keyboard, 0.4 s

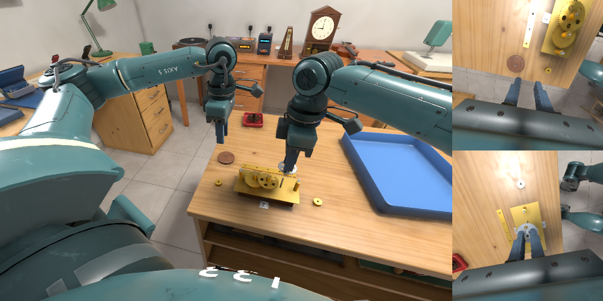R 151 317 310, 0 100 -1, -25 -1 -97, 12. L -11 316 418, 0 100 -1, -24 -1 -97, 28. Base. Head 38 42. Camera 446, 0 67 75, 100 0 0

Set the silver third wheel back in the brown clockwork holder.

R> a3 f8 x5
